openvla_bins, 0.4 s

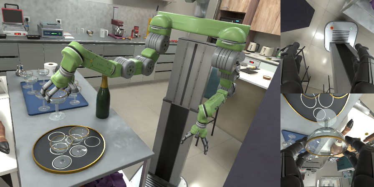R -384 5 869, -54 61 57, -52 29 -80, 82, tips 19 -51 147, 18 47 146, -18 46 146, -18 -50 146. L 335 324 1186, -14 90 42, -86 -32 40, 126, tips 18 74 147, 18 -74 147, -18 -74 147, -18 74 147. Base. Camera 744, 14 -90 -42

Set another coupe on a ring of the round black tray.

120 174 151 128 128 128 136 128 128 128 128 128 128 128 128 128 128 128 128 128 128 128 128 128 128 255 128 128 128 128 128 128 128 128 128 128 128 128 128 128 128
